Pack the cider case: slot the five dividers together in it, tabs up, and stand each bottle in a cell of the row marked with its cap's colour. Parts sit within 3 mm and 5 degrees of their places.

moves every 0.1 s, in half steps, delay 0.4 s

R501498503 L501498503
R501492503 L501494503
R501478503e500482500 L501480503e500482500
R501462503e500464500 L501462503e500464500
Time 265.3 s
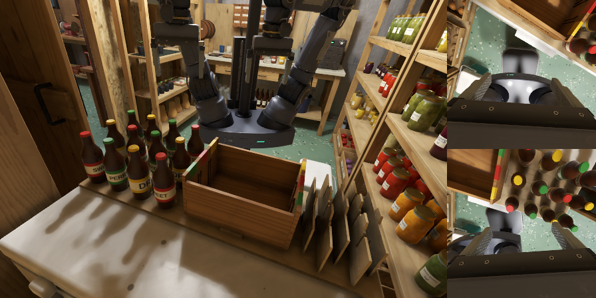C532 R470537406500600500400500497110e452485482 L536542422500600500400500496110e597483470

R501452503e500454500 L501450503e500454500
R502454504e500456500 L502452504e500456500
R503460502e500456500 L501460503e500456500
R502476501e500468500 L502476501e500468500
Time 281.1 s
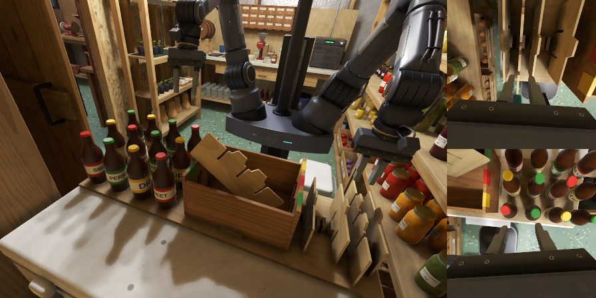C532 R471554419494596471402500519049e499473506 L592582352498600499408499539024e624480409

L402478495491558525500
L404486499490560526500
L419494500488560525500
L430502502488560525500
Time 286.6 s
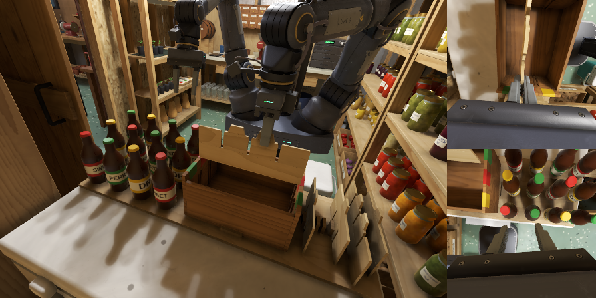C532 R470554419494596471402500519049e499473506 L526559353500600500537500593005e591491397

L503500502
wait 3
L502508501
L502518501
L503526502
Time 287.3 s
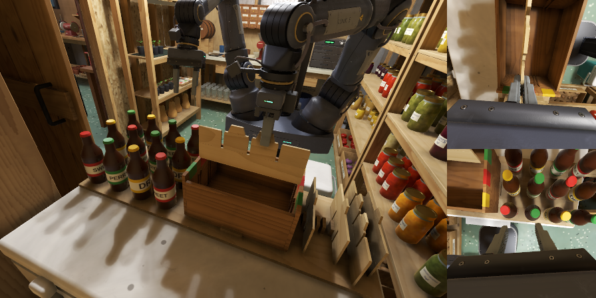C532 R470554419494596471402500519049e499473506 L526559353500600500537500593005e591491397

L503532502
L502546501
L502560501
L501570503
L503578502
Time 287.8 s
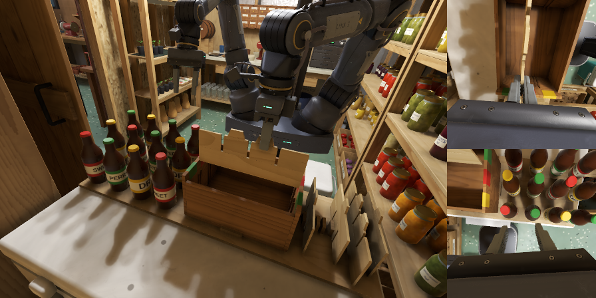C532 R470554419494596471402500519049e499473506 L526563353500600500537500593005e591492397

L503582502
L503578502
L501568503
L502556501
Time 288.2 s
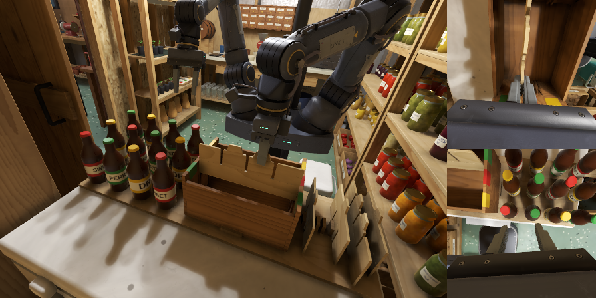C532 R470554419494596471402500519049e499473506 L526574353500600500537500593005e590494394

L502538501
L503526502
L502512501
hold
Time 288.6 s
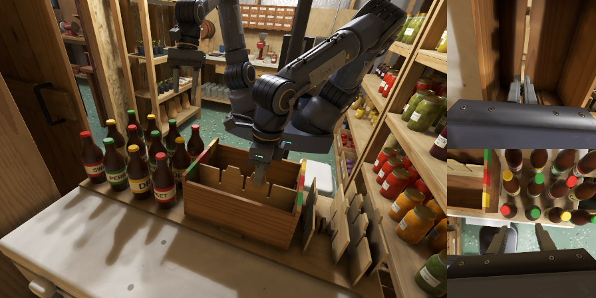C532 R470554419494596471402500519049e499473506 L526591353500600500537500593005e587499391

hold
hold
L502504501500500500519
hold
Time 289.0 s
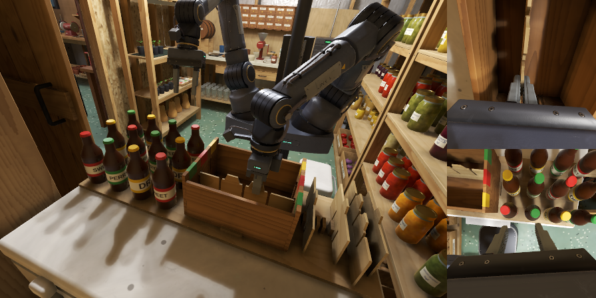C532 R470554419494596471402500519049e499473506 L526597353500600500537500593005e586502389

hold
hold
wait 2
L502496504
hold
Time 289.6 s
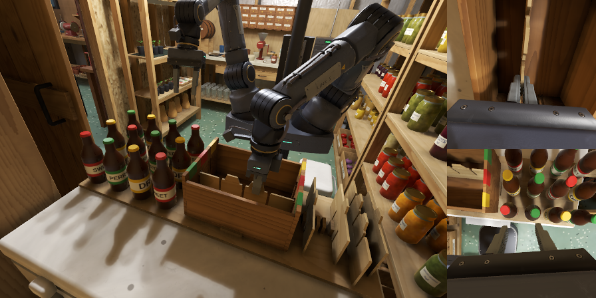C532 R470554419494596471402500519049e499473506 L526597353500600500537500593009e586502389

hold
hold
L502484501
L502464501
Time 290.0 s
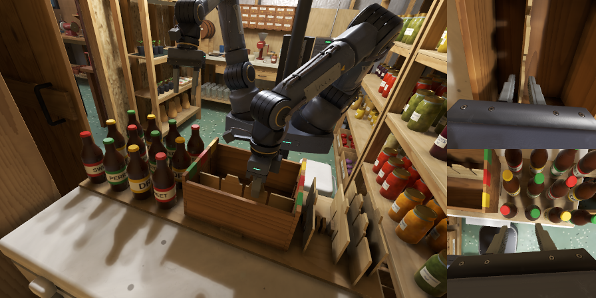C532 R470554419494596471402500519049e499473506 L526597353500600500537500593024e586502389

L504436500
L512420500500498500500
L535426499500486500500
L560452499500472500500
L586480498500454500500
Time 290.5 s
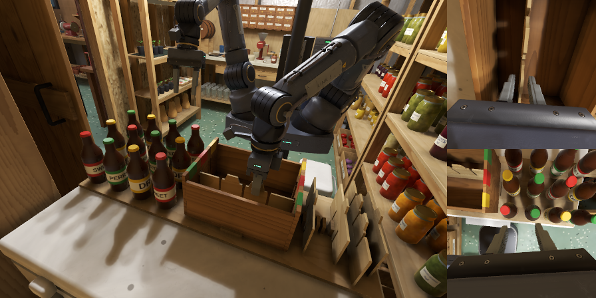C532 R470554419494596471402500519049e499473506 L526594353500600500537500593024e586501390

L598496498500440500500
L599504499500432500500
L593504498500432500500
L589504497498432499500
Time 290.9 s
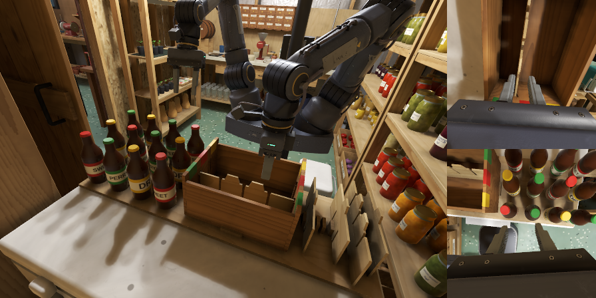C532 R470554419494596471402500519049e499473506 L532581353500600500528500596024e593493394

L586504498498432499500
L584504497500432500500
L584504497500434500500
L589504497501434498500
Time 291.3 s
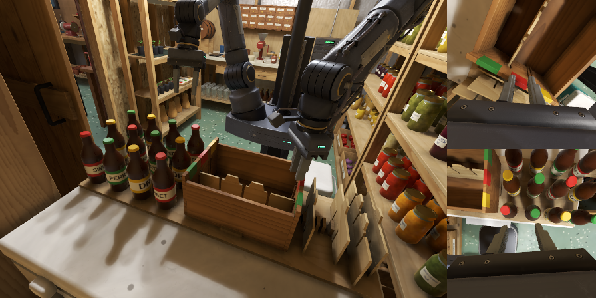C532 R470554419494596471402500519049e499473506 L552581353500600500483500599024e604486399

L595504499501432498500
L597504500500436500500
L593504498498446499500
L573504500500462500500
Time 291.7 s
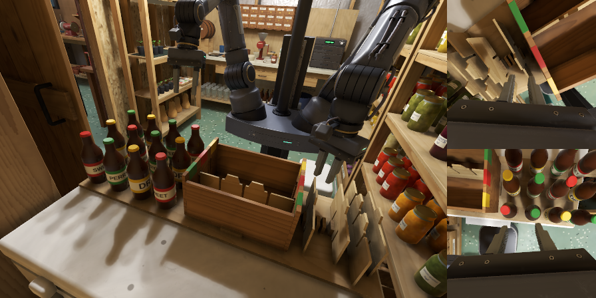C532 R470554419494596471402500519049e499473506 L569582352500600499440501580024e611482404

L550502501500478500500
L525500500500490500500
hold
hold
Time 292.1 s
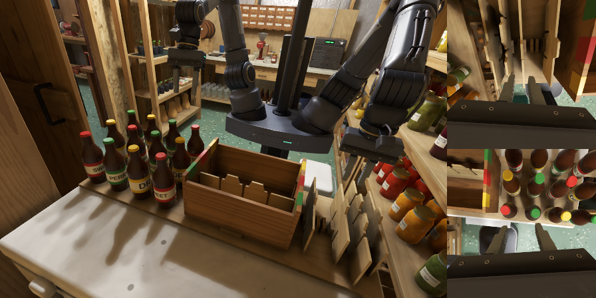C532 R471554419494596471402500519049e499473506 L588583351501600499411501546024e618480408

hold
hold
hold
L499498502
